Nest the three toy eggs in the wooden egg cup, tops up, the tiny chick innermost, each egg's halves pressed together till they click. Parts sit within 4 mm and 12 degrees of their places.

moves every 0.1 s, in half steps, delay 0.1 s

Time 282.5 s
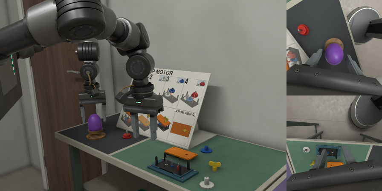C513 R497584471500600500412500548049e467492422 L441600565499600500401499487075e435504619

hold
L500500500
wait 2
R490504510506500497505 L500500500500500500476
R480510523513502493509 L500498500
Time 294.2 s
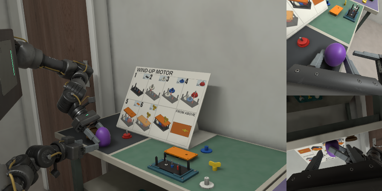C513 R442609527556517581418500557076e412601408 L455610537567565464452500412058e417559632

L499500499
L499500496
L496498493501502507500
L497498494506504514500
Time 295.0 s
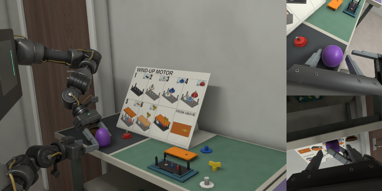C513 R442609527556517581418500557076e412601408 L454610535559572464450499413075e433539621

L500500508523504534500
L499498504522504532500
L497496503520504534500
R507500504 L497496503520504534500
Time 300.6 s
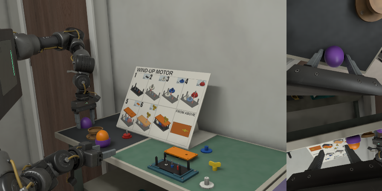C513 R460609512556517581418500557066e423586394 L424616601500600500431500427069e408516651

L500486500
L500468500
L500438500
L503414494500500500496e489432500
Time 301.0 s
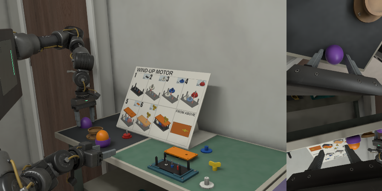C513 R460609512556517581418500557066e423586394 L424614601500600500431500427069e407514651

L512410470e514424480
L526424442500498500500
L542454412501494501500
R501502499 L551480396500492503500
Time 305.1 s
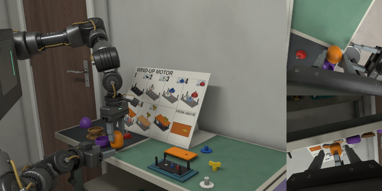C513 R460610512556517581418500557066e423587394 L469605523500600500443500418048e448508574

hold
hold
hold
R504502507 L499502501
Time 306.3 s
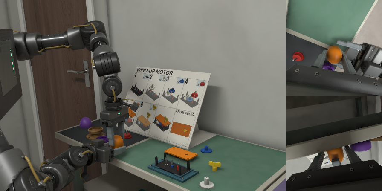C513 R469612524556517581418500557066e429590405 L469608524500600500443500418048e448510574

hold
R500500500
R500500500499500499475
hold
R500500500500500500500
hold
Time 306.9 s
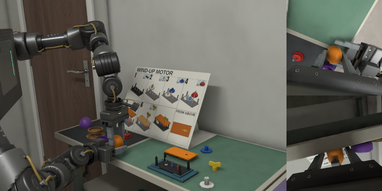C513 R470612525556517581418500557066e429590406 L469608524500600500443500418048e448510574

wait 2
R501500499500500500492 L500498500
L500494500
L500490500
L499486501
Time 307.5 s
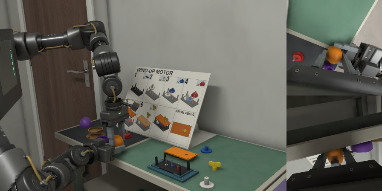C513 R470612525556517581418500557048e429590406 L469608524500600500443500418048e448510574

L497484500
L500484500
R499500501 L500490500
hold
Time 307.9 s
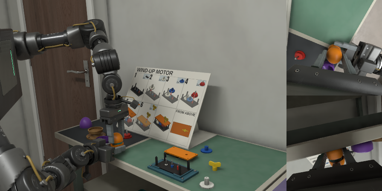C513 R470612525556517581418500557048e429590406 L469605524500600500443500418048e448508574

hold
R499500501500500500517 L500486500
L497474503500502500500e496472504
R500500500 L483462520500504500500
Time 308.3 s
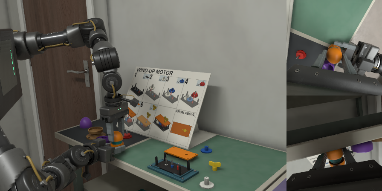C513 R470612525556517581418500557052e429590406 L469603524500600500443500418048e448507575

L468462541500506500500
L448476567500508500500
R499498501 L436494585500508500500
R493498493 L427506594500508503500
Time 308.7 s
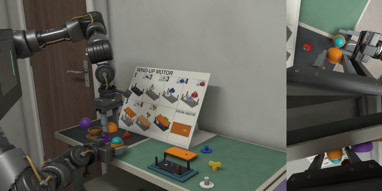C513 R470612525556517581418500557065e429590406 L462597533501600500439500420048e446501583

R486496480 L425508594500508503500
R471492458e485486461 L425508594501508501500
R464488440500500500490 L426508593500508500500
R479488424 L426506593500508500500
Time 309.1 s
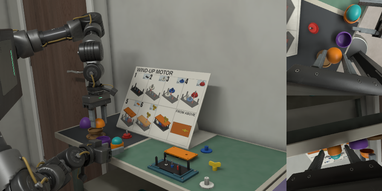C513 R466611520556517581418500557065e428589403 L447599552500600500435500424048e442500603

R508490418 L426508593501508501500e457500590
R536494423 L427510594501508501500e451502587
R550498434 L432518590501508501500e449512587
R545500454 L444542571500508500500e460538570
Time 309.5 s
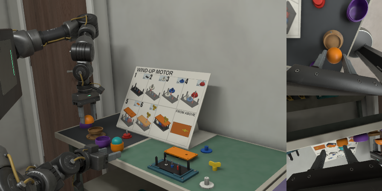C513 R468609504556517581418500557055e425581389 L433601571500600500431500428048e433501621

R531500471 L461564548500508500500
R515500487 L479566524501506501500
R506502494 L494552509
L500536500500502500500
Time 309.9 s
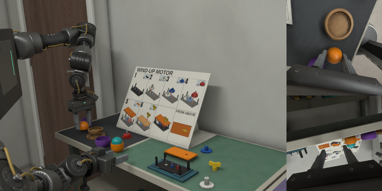C513 R473609499556517581418500557055e426575384 L426612579500600500428500431048e428511632

L500524500499502499514
L500512500500500500511
hold
hold
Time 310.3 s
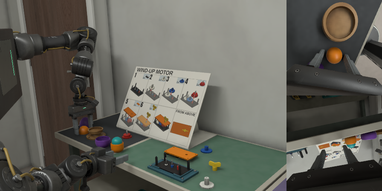C513 R473609499556517581418500557055e426575384 L426616579500600500427499431059e428516632

L500498500
L500486500
L500470500
L500440500
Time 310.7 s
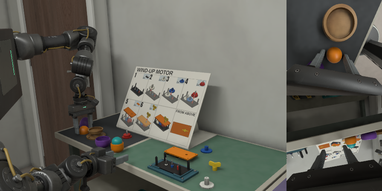C513 R473610499556517581418500557055e426575384 L426615579500600500427500431059e428515632

L503416497500500500496e489422497
L517410477500498500500e500414480
L535424453500496500500e517426455
L557454427500494500500e539452429
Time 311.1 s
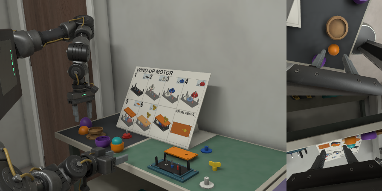C513 R473609499556517581418500557055e426576384 L428599577500600500428500431055e427502631

L570484412500490500500
L575500403500490500500
L575504403500488500500
L575504403500488500500
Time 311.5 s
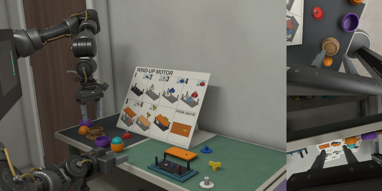C513 R473610499556517581418500557055e426576384 L440596562500600500432500427055e436496615

L575504403500488500500
L575504403499490499500e532508402
L575504403499490499500
L574506405499490499500
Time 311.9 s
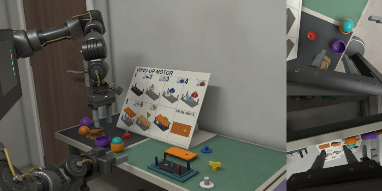C513 R473610499556517581418500557055e426576384 L456596540500600500438500421055e444499595

L568512410499490499500
L550530437
L528548466
L513550490
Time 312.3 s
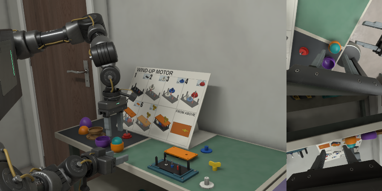C513 R473610499556517581418500557055e426576384 L468600524499600500443499418055e447503577

L503540500
L500520503
hold
L500500500
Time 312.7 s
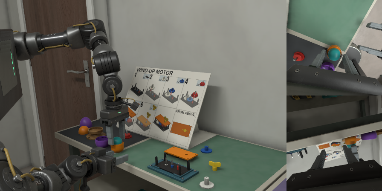C513 R473610499556517581418500557055e426576384 L469607524500600499443499418055e448509574

hold
hold
L499500501500498500476
hold
hold
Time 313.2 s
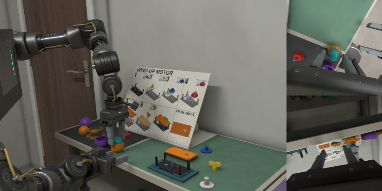C513 R473610499556517581418500557055e426576384 L469607524500600499443499418045e448509574

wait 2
L500500500500500500493
L500494500500500500504
L500484500
L500468500
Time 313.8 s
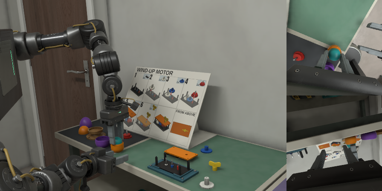C513 R473610499556517581418500557055e426576384 L469607524500600499443499418038e448509574

L500454500
L506448494
L515450484
L532466467
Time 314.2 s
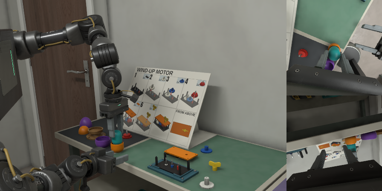C513 R473610499556517581418500557055e426576384 L469600523500600499443500418038e447503575

L552488447
L557516441
L550542449
L534554469
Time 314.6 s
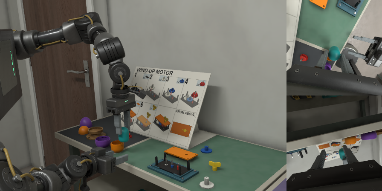C513 R473610499556517581418500557055e426576384 L478596515499600499443499418038e447503563

L515552487
L504542499
L499530501
L499516499
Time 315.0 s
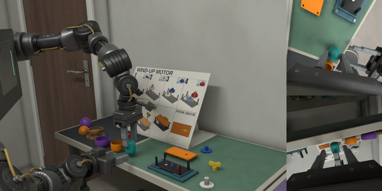C513 R473610499556517581418500557055e426576384 L482606510500600499443499418038e447511555

L499508499
hold
hold
hold
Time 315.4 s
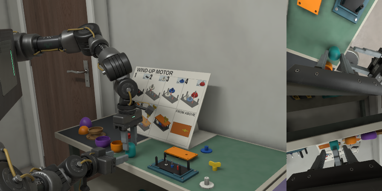C513 R473610499556517581418500557055e426576384 L482608510500600499443499418038e447513555

R506500508
R511504517
R524506532
R532510545
R534510548
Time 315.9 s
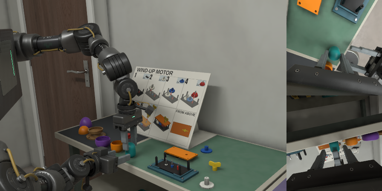C513 R475610501556517581418500557055e428577387 L482608510500600499443499418038e447513555

R529510542
R523506531
R514504522
R506502511
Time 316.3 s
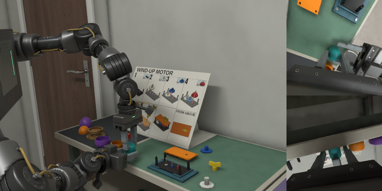C513 R481612510556517581418500557055e432581395 L482608510500600499443499418038e447513555

hold
R500500500
R500500500500500500475
hold
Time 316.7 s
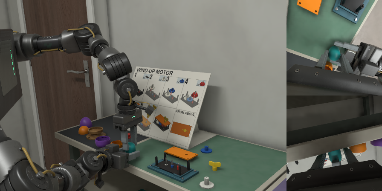C513 R483612512556517581418500557055e433581397 L482608510500600499443499418038e447513555

hold
hold
hold
R500500500500500500492 L500496500
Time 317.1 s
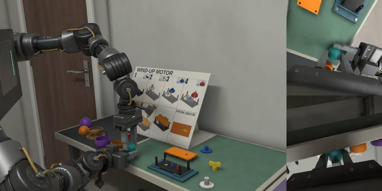C513 R483613512556517581418500557038e433581397 L482608510500600499443499418038e447513555

L500492500
L500488500
L500486500
L499484501
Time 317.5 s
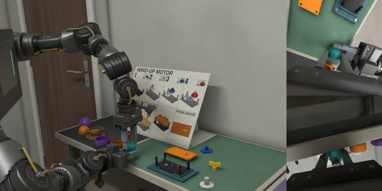C513 R483612512556517581418500557038e433581397 L482607510500600499443500418038e447512555

L499482501
L494468506
L486454511
L459460527e500454548
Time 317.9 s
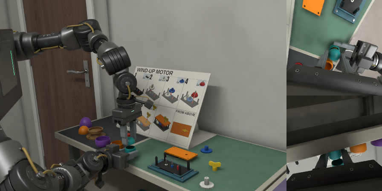C513 R483613512556517581418500557038e433581397 L482603511500600499443500418038e447509556

L437474542e501460568
L440488542e501476565
L461494529e500492542
L480498514e500498520
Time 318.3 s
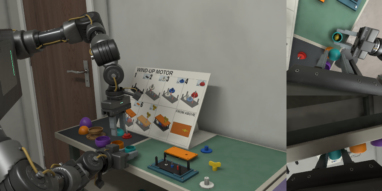C513 R483613512556517581418500557038e433581397 L472597517501600499443500418038e447502568

Le500500506
hold
hold
hold
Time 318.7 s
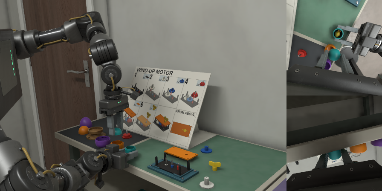C513 R483613512556517581418500557038e433581397 L470597519500600499443500418038e447501571

R500498500500490500500e514482494 L493500510500502500500
R499498501500480500500e524468490 L485500524
R499498501500470500500 L469500551500506500500
R497500503500464500500 L455500574500508500500
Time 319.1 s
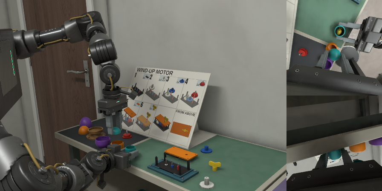C513 R483612512549517585413500550038e435578396 L468597522500600500442500418038e447501573

R499500501500466500500 L446498592500508500500
R497500500499470501514 L442498600501508501500
R497500500499482501509 L439498602501510501500
L437500604501510501500
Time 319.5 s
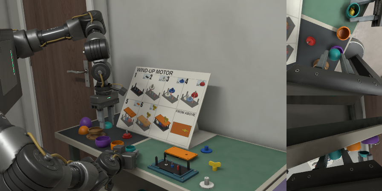C513 R482612512530517594405500530038e440572394 L457596540500600500438500422038e445499591

L437500604500510500500
R500498500500502500500 L437500604499510501500e456492597
R501498501501514499500 L437500604500510503500
R501500501501528499500 L437498604501510501500
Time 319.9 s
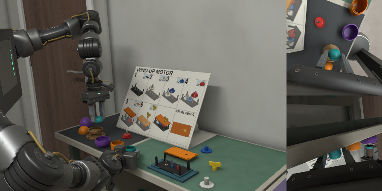C513 R482612512529518594404500529047e441571394 L447596558501600499433500426038e438498611

R500502500500536500500 L437498604501510501500
R500500500500540500500 L439498602500510500500
R503498500500540500500 L443500595500508500500
R501500499500540500500 L449500587501508501500e424502577
